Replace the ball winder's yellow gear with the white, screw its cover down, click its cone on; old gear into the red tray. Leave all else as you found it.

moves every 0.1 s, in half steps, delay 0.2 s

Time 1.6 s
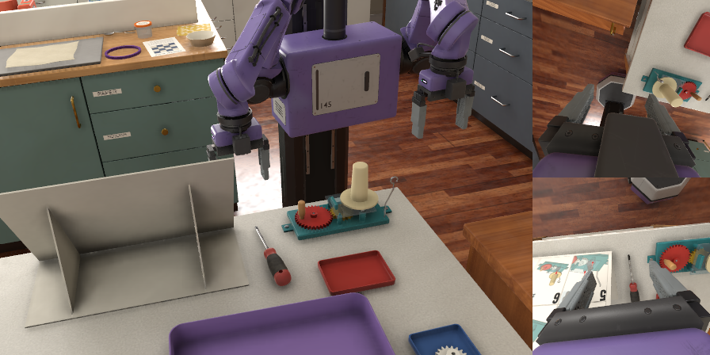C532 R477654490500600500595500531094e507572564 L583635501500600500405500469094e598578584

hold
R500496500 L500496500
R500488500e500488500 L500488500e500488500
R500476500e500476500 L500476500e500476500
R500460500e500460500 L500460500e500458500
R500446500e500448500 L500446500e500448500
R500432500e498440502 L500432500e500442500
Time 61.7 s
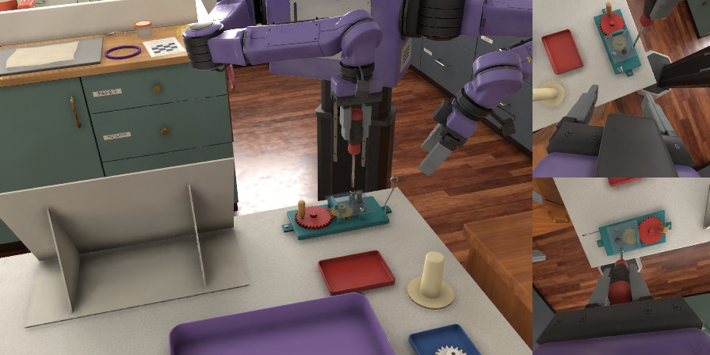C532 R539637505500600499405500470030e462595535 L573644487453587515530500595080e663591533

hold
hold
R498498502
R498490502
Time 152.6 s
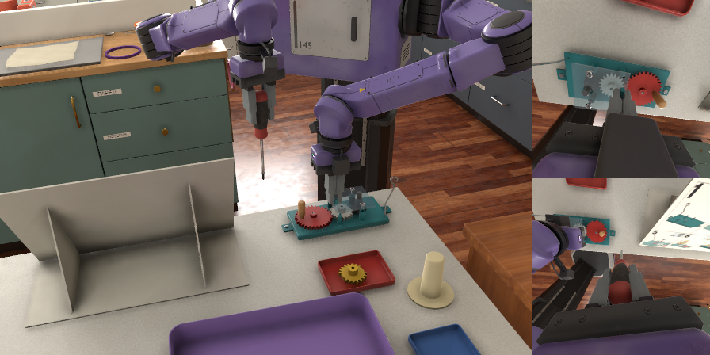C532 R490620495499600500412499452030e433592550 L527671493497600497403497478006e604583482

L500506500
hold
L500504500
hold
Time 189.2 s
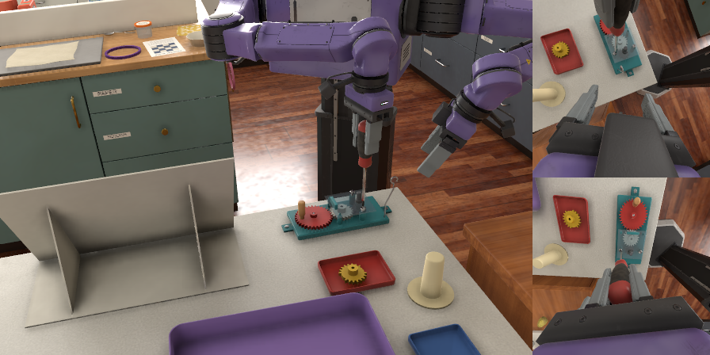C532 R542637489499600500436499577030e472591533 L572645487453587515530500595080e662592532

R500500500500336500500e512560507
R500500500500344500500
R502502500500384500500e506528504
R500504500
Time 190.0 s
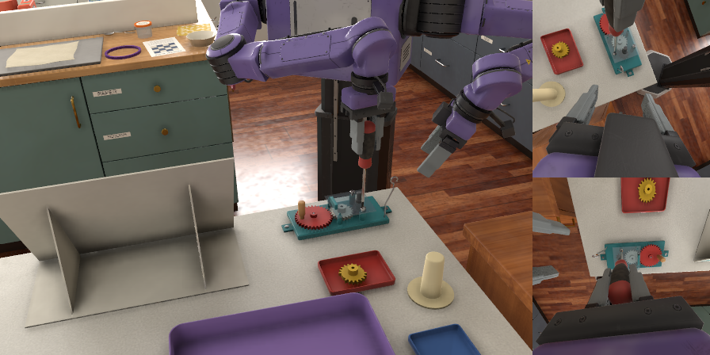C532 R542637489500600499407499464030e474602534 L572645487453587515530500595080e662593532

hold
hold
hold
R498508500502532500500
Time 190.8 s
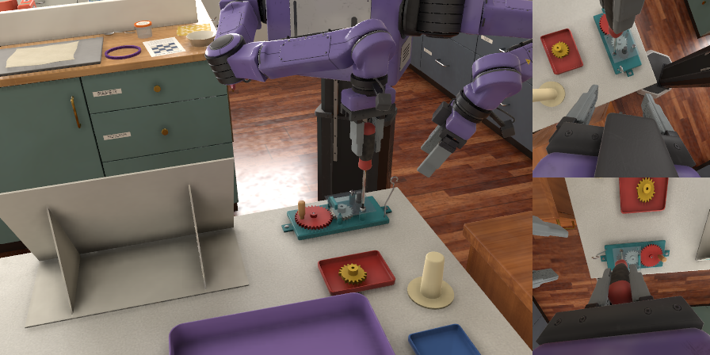C532 R542638489500600497402499478030e473599534 L572645487453587515530500595080e662593532

R498508500502608500500e496464496
R498508500502608500500e496468498
R498508500502608500500e498470498
R500508502502606500500
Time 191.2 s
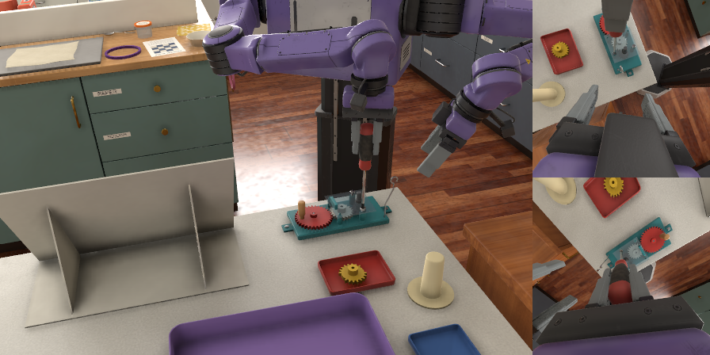C532 R542638489499600498405500532030e472594533 L572645487453587515530500595080e662592532

R500508502502606500500
R500508502502608500500e498468500
R498508502502608500500
R498508502502608500500
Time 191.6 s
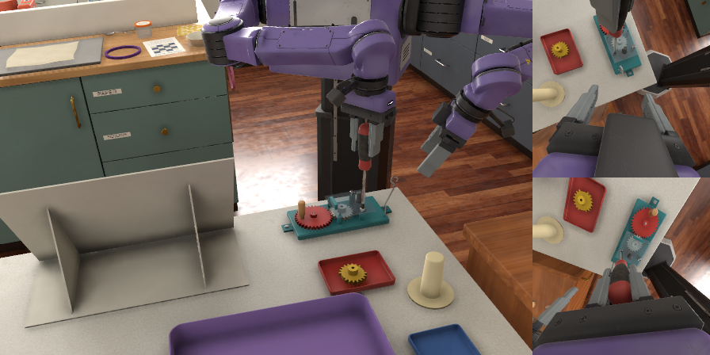C532 R542638489498600499436500577030e472588533 L572645487453587515530500595080e662592532

R500508502502608498500e502468500
R500508502502608498500e504466500
R500508502502608498500e504474500
R500508502502608498500
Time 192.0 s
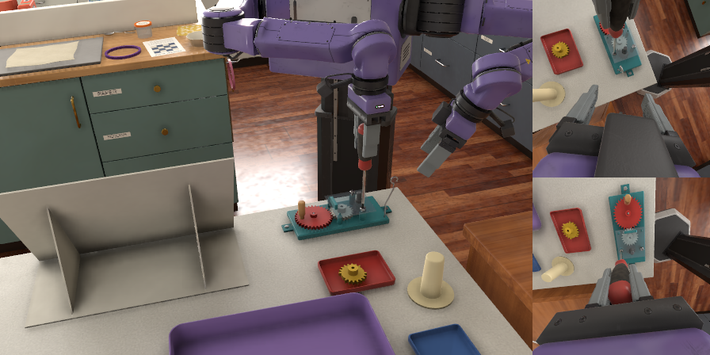C532 R542638489498600499486501599030e472583533 L572645487453587515530500595080e662592532

R500508502502606498500
R500508502502590498500
R500508500504570498500e504482502
R500500498500482500500e500510498
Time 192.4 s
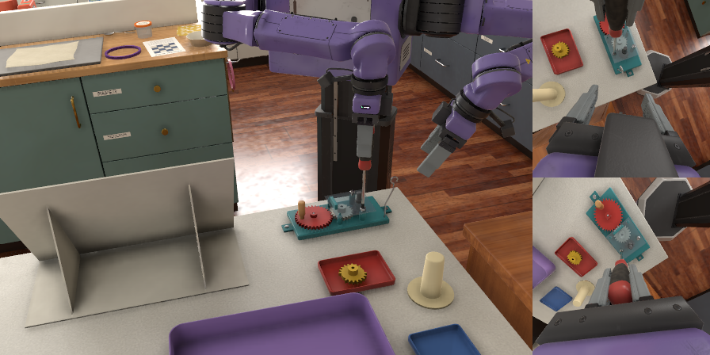C532 R542638489499600500538501593030e472577534 L572645487453587515530500595080e662592532

hold
hold
hold
hold
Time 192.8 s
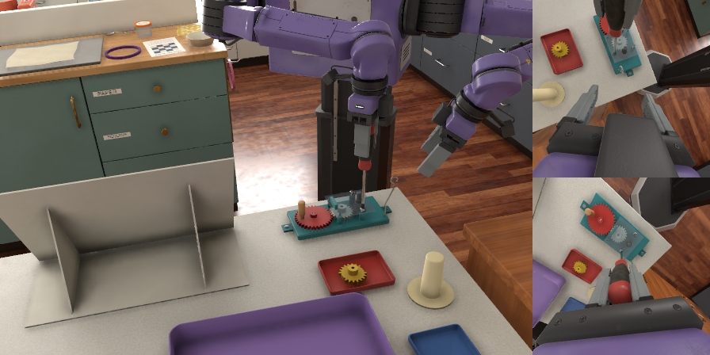C532 R542638489499600500539501592030e472578534 L572645487453587515530500595080e662592532

R500496500
R500490498502500500500
R500478498
R500466498500494500500
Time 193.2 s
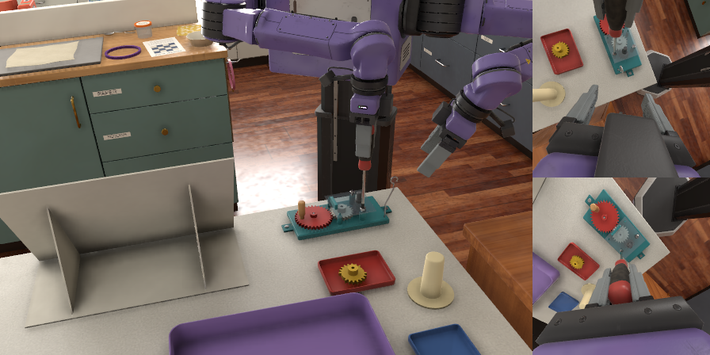C532 R542638489499600500536501593030e472579534 L572645487453587515530500595080e662592532

R498458504500462500500
R497460510500426500500e490506501
R495466516500396500500e484524499
R495476522500382500500
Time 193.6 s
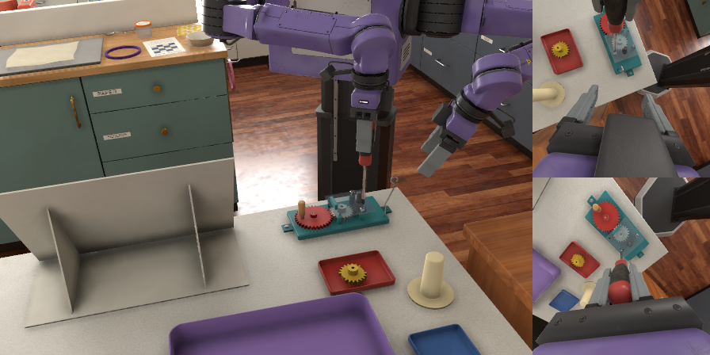C532 R542633489499600500528500596030e472576534 L572645487453587515530500595080e662592532

R492486528500376500500
R492494536500374500500e476540500
R489496539500374500500e476546500
R491498544500374500500e476552502
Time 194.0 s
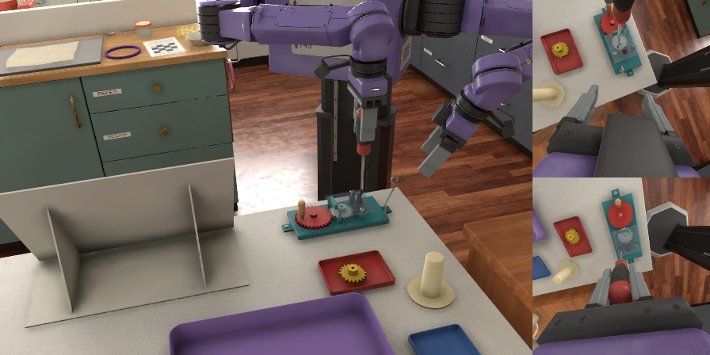C532 R541630492499600499468500595030e469581534 L572645487453587515530499595080e662592532

R489500543500374500500e476550504
R491502542500374500500e482552505
R491508538500374502500e490560505
R492514534502374502500e491564507
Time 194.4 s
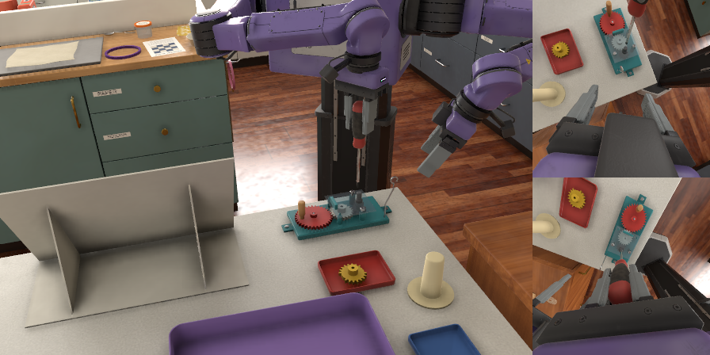C532 R540629498500600499416501555030e465589534 L572645487453587515530499595080e662593532

R494522528500374502500e501572508
R497526520500380500500e503570510
R499520512500412500500e505554508
R500512506500448500500
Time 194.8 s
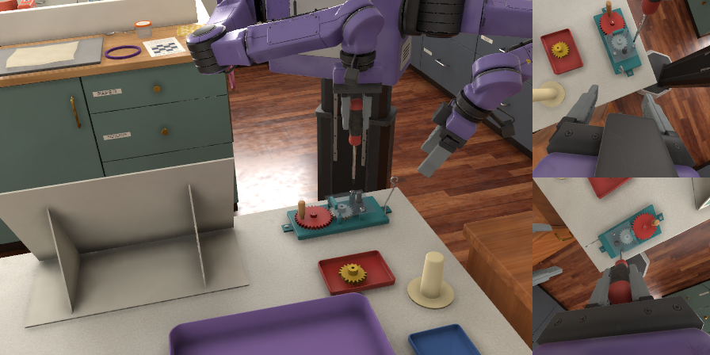C532 R539632503500600499400500491030e464600536 L572645487453587515530500595080e662592532

hold
hold
hold
hold
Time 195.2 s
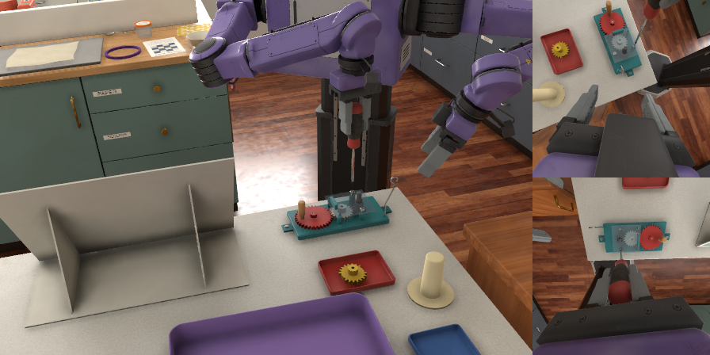C532 R539634504500600498408500461030e464604536 L572645487453587515530500595080e662592532

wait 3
R502502500
R504506500500500502500
R504512500
R502518500
R500520500
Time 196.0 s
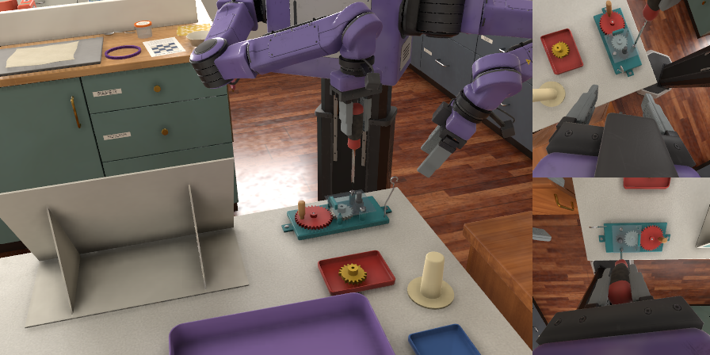C532 R539634504500600498408499461030e465604536 L572645487453587515530500595080e662592532

R500520500
hold
R500508500500508500500
R500506500500546500500e494486498
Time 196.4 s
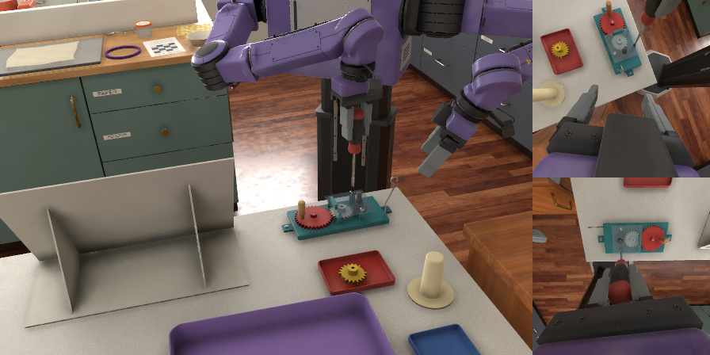C532 R539637504500600499408499461030e465606537 L572645487453587515530500595080e662592532

R498506500500594500500e488466495
R498506500500634500500
R498506500500654500500e486442493
R498506500502662500500
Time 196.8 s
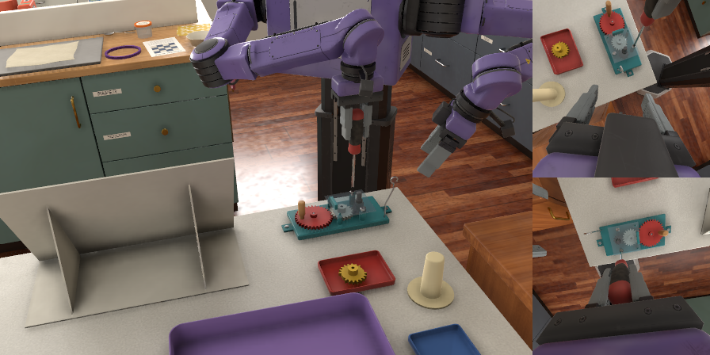C532 R539637504499600498400499495030e464602536 L572645487453587515530500595080e662592532

R498506500502664500500e486436497
R498506500502664500500e490432497
R498506502502664500500e494438500
R498506502502664500500
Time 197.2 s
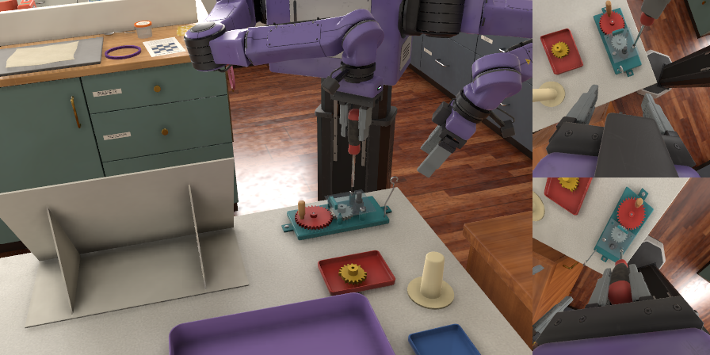C532 R539637504499600499430500572030e462591535 L572645487453587515530500595080e662593532

R498506502502664500500e498432504
R498506502502664500500e500430506
R500506504502664498500e504436506
R500506504502664498500e505436508
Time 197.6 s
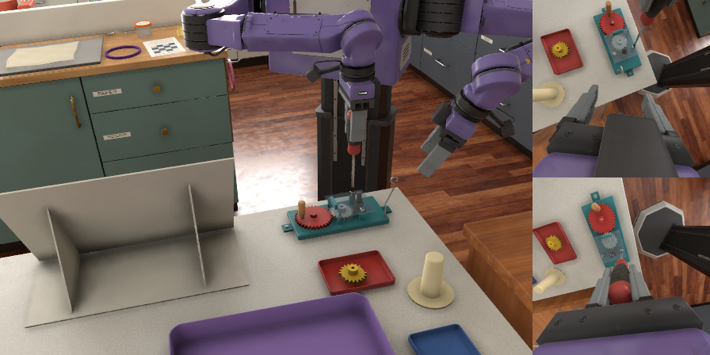C532 R539637504499600500508500600030e461581536 L572645487453587515530500595080e662592532

R500506504502666498500e507434511
R502506504502666498500e511434513
R502506504502664498500
R504506502502664498500e521434515
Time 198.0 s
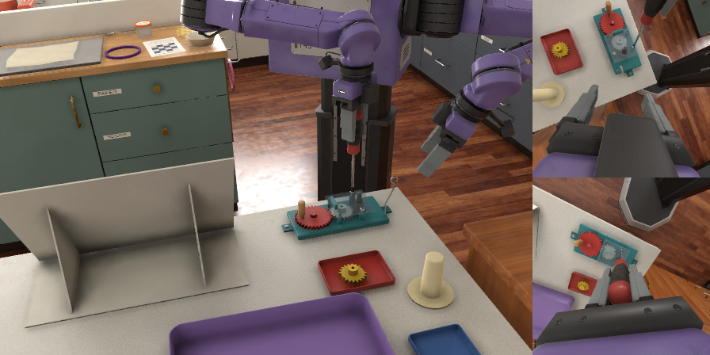C532 R538637505500600500581500559030e462570537 L572645487453587515530500595080e662592532

R504506502502664498500
R504506502500664498500e529434520
R504506502500664498500e533434522
R504506500500664498500
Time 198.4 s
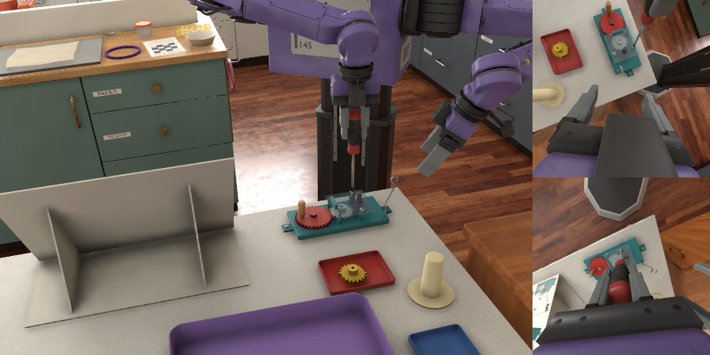C532 R539637505500600500598500478030e466559540 L572645487453587515530500595080e662592532

R504506500500658498500e542438527
R502504500500618498500
hold
R500504500500530500500
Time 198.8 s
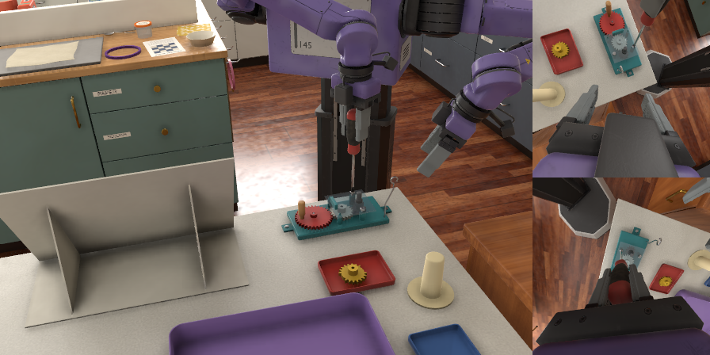C532 R539637505501600500551499414030e472550544 L572645487453587515530500595080e662592532

hold
R500504500500504500500
hold
hold
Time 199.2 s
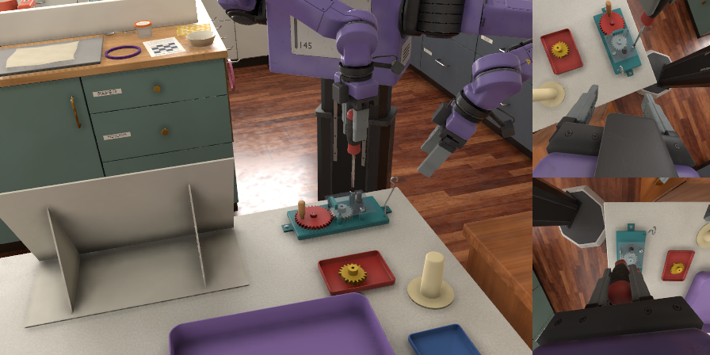C532 R539637505501600500539499408030e473548545 L572645487453587515530500595080e662593532

R500498500
R500490500
hold
R500490500500492500500
R500494500500452500500e481520489
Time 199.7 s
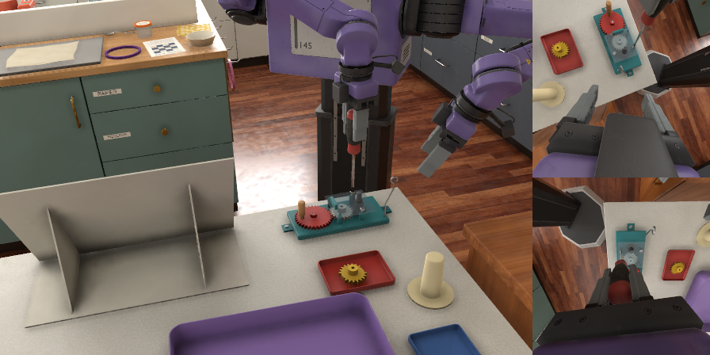C532 R539637505501600499539499408030e473548545 L572645487453587515530499595080e662593532

R500498502500406500500
R498500500500368500500e458560473
R498500500500348500500
R498500500502342500500e460576473
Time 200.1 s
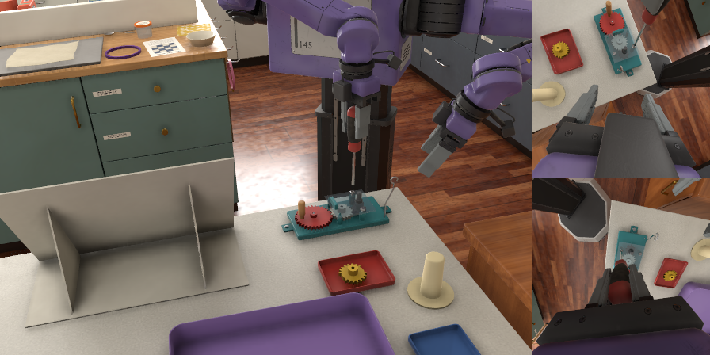C532 R539636505501600500569499428030e470552543 L572645487453587515530500595080e662592532

R498500500502340500500
R498500500502338500500e472578476
R498500498500338500500
R498500498500338500500e481574483
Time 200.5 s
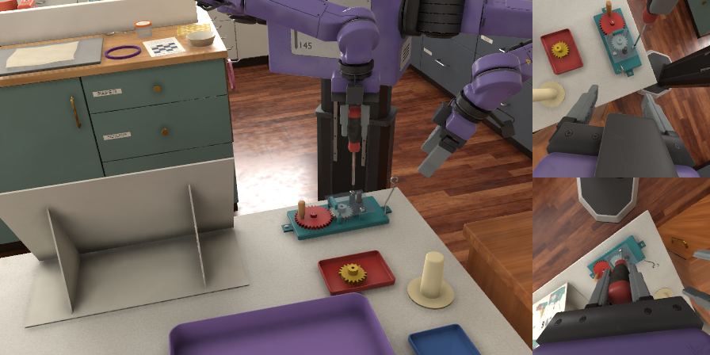C532 R539636505501600501600499503030e464563539 L572645487453587515530500595080e662593532

R498500498500338500500
R500500498500338500500e489574487
R500500498500338500500
R500500500500338500500e499572490
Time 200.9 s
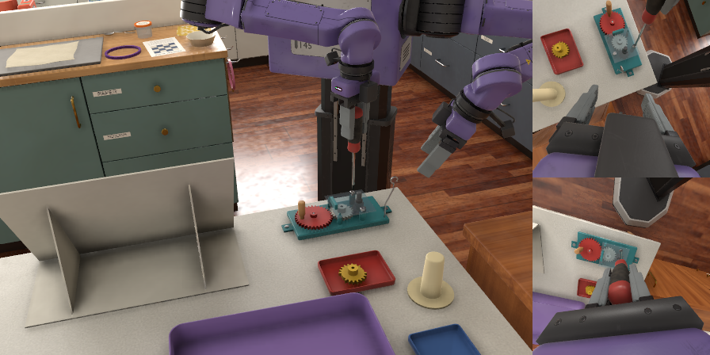C532 R539636505500600501563499578030e462573537 L572645487453587515530500595080e662593532

R500500498500338500500e503570492
R500500500500338500500e503572492
R502500500500338500500e506570496
R502500500500338500500e508568499
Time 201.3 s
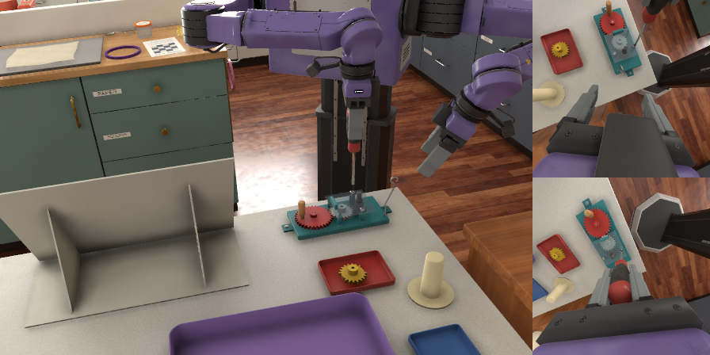C532 R539636504499600501483499598030e461584535 L572645487453587515530500595080e662593532

R502500500500336500500e512572501
R502500500500336500500
R502500500500338500500e516570505
R500500500500338500500
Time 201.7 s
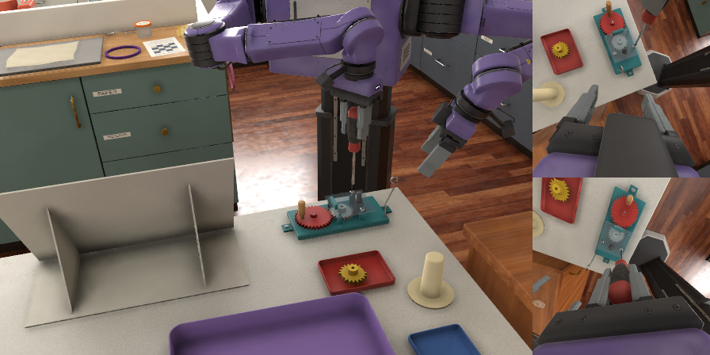C532 R539636504499600500414499551030e463595535 L572645487453587515530500595080e662592532

R502500500500346500500
R500502500500386500500e508530505
R500504502500432500500
R500510502
